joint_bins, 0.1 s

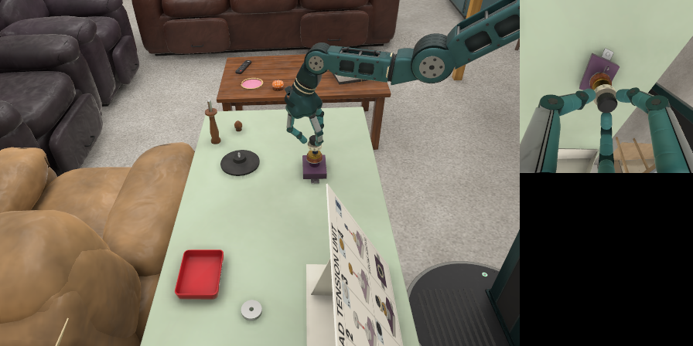R joints 19 44 48 6 -67 166, 590 -174 120, -24 3 -97, -96 11 24, 36, tips 0 -27 152, 22 13 152, -23 13 152. Torso joints 813. Base. Camera 672 824 844, 6 -76 -65, -100 -2 -7

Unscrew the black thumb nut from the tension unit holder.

128 130 122 129 129 126 58 128 130 128 126 127 128 130 128 128 128 128 128 128
